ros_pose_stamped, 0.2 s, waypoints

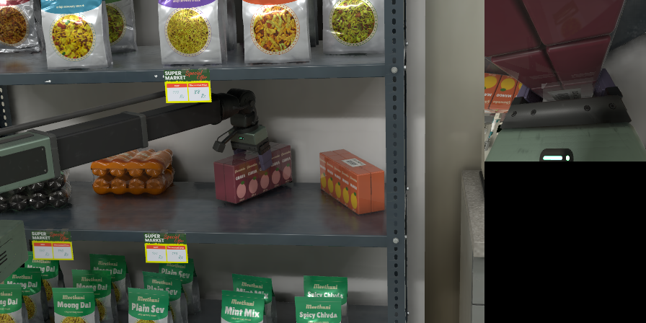R 808 -484 92, 20 -12 -97, 50 87 0, 77. Base. Camera -1288 -938 712, 94 22 -28, 21 -98 -6
pose: {position: {x: 0.8076, y: -0.4836, z: 0.0915}, orientation: {x: 0.256, y: 0.959, z: -0.030, w: 0.114}}
gripper: {position: 0.0769}
base: {forward: 0.0000, left: 0.0000, turn_left: 0.000}

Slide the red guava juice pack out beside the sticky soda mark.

pose: {position: {x: 0.8039, y: -0.4808, z: 0.0912}, orientation: {x: 0.266, y: 0.957, z: -0.032, w: 0.114}}
gripper: {position: 0.0669}
